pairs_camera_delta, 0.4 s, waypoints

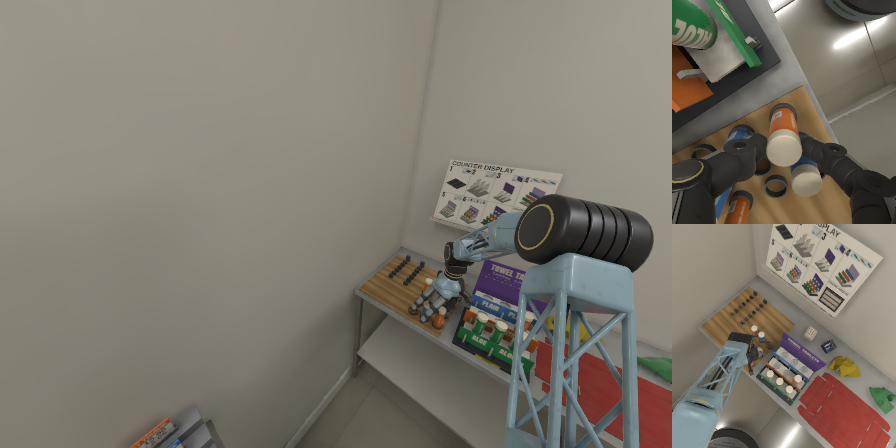R 442 353 932, -1 89 46, -96 12 -25, 29, tips 0 -27 176, 30 116 164, 0 25 178, -30 118 163. Base. Camera 854, 0 -89 -46

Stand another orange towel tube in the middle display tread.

position x=+29 y=-78 z=-29 rotation rx=+0.1 ry=-1.0 rz=-0.6 grip=-15 thumb thumb_x=+0 thumb_y=+9 thumb_z=-3 index index_x=+0 index_y=-12 index_z=+8 middle middle_x=+0 middle_y=-15 middle_z=-5 ring ring_x=+0 ring_y=-13 ring_z=+9 | base forward=+0 left=+0 turn_left=+0.0
